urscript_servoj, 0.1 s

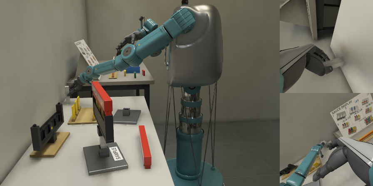R joints 54 22 -57 140 24 -94 133, 399 33 1101, 17 86 -48, 88 -35 -31, 96, tips 15 -12 123, 21 106 124, 4 106 125. L joints 58 2 -46 27 17 -15 -39, 730 148 822, 63 41 -66, -54 84 0, 17, tips 16 -32 124, 21 -64 125, 4 -64 125. Torso joints 337. Base. Camera -3 1486 1216, 20 -94 -26, -98 -21 -1
servoj([0.9375, 0.3845, -0.9875, 2.4487, 0.4179, -1.6408, 2.3279]) # right
rq_move(0) # right
set_thumb([0.015, -0.012, 0.123]) # right
set_index([0.021, 0.106, 0.124]) # right
set_middle([0.004, 0.106, 0.125]) # right
servoj([1.0156, 0.0263, -0.8036, 0.4720, 0.2959, -0.2666, -0.6838]) # left
rq_move(210) # left
set_thumb([0.016, -0.032, 0.124]) # left
set_index([0.021, -0.064, 0.125]) # left
set_middle([0.004, -0.064, 0.125]) # left
set_torso([0.337])
set_base([0.000, 0.000, 0.0000])

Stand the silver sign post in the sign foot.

servoj([0.9377, 0.3835, -0.9882, 2.4488, 0.4170, -1.6414, 2.3282]) # right
servoj([0.9850, 0.0306, -0.7062, 0.5411, 0.2622, -0.3177, -0.7454]) # left
rq_move(249) # left
set_thumb([0.017, -0.046, 0.120]) # left
set_index([0.021, -0.055, 0.122]) # left
set_middle([0.004, -0.058, 0.123]) # left
